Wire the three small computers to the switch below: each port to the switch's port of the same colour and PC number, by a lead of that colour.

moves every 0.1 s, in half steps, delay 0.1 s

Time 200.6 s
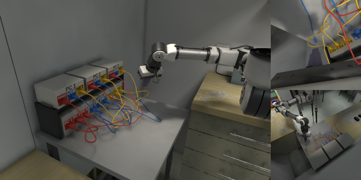C525 R517593470481587546408501460000e619543431

R481584544e473540509
R482580540
R484572536
R489558531
R493540523
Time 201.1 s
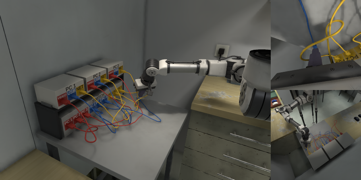C525 R513613481480587546408500460000e613554433

R498522518
R503508512500502500527
hold
R500498502500500500500
hold
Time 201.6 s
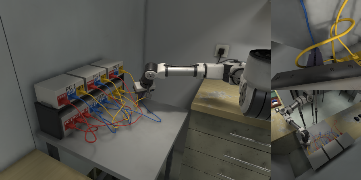C525 R512617484481587546408500461010e611558434

hold
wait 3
R500506502
R499510506e496498502
R497514506
R497512506
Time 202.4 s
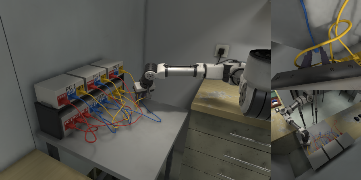C525 R512618485481587546408500460027e610558434

hold
hold
R500500500
R500500500500500500473
hold
